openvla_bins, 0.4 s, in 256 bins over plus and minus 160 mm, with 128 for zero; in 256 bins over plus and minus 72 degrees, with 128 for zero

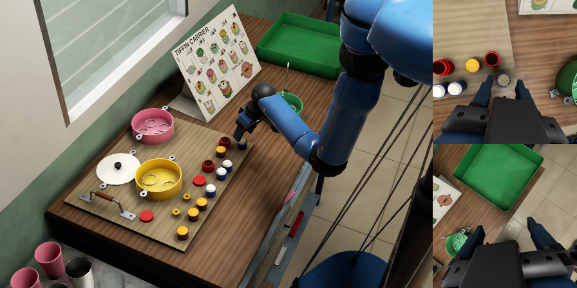R 510 -450 1916, -13 39 91, 95 -21 23, 94. L 93 -38 1787, -24 52 82, 72 -47 51, 50. Base. Camera 2122, 0 -73 -68

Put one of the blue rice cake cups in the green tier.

128 128 128 128 128 128 255 128 130 130 128 128 128 136 128 128 128
